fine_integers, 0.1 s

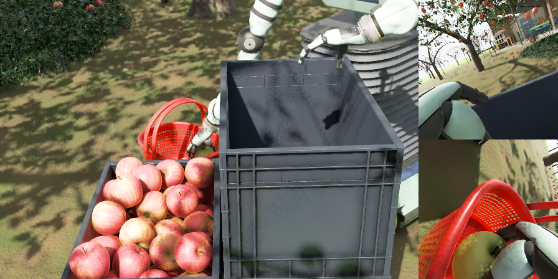R 357 -501 138, -26 -26 -93, 93 -32 -17, 81, tips 13 -11 103, 18 87 105, 3 79 106. L 519 206 699, 8 -50 -86, -87 39 -31, 81, tips 13 10 103, 18 -89 104, 3 -89 105. Camera 1450 1021 1104, -54 -72 -44, -79 61 -5
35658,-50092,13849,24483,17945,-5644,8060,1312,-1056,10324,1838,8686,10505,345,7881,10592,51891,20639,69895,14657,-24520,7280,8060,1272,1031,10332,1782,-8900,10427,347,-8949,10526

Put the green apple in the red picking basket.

35563,-50307,13884,24482,17943,-5643,6670,1312,-56,10624,1738,8186,10705,345,7581,10592,51880,20647,69898,14656,-24510,7279,8060,1273,1027,10333,1782,-8897,10428,347,-8946,10526
